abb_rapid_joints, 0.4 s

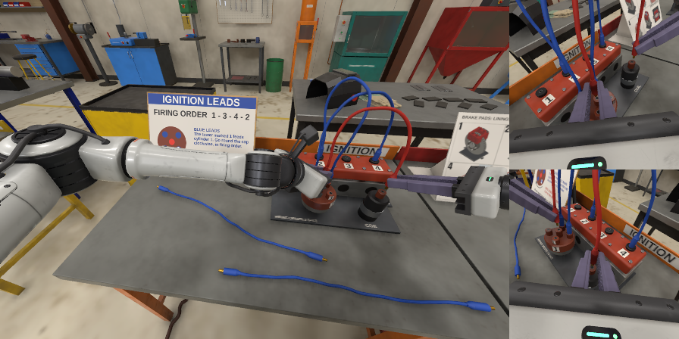R joints 95 98 -104 110 -50 33 -52, 499 -366 171, 68 54 -50, 62 -78 0, 14. L joints 89 12 -98 101 -144 42 64, 525 -183 173, 54 -67 -50, -78 -62 0, 14. Torso joints 325. Base. Camera 155 1 503, 76 1 -65, 1 -100 0
T_ROB_R: MoveAbsJ [95.5,97.5,-103.9,110.1,-50.3,32.8,-51.8], vmax, fine, tool0;
T_ROB_R: g_MoveTo 14.4;
T_ROB_L: MoveAbsJ [89.5,12.2,-97.6,100.5,-143.8,41.6,64.4], vmax, fine, tool0;
T_ROB_L: g_MoveTo 14.4;
Set_torso [324.9];
Set_base [0.0,0.0,0.0];

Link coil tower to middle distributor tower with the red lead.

T_ROB_R: MoveAbsJ [95.2,97.2,-104.1,110.1,-50.3,32.1,-51.9], vmax, fine, tool0;
T_ROB_R: g_MoveTo 0.0;
T_ROB_L: MoveAbsJ [89.2,11.9,-97.6,100.0,-144.1,41.5,64.3], vmax, fine, tool0;
T_ROB_L: g_MoveTo 0.0;
